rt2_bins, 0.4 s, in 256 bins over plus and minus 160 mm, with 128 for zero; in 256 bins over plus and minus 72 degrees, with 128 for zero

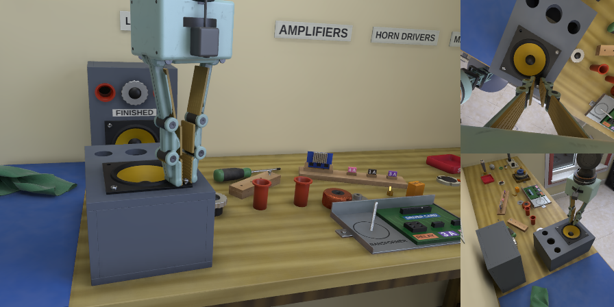R 400 -426 158, 0 0 -100, 42 -91 0, 14. Camera -162 -335 369, 91 -27 -31, -27 -96 5

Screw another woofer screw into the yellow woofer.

0 114 119 128 128 128 128 235
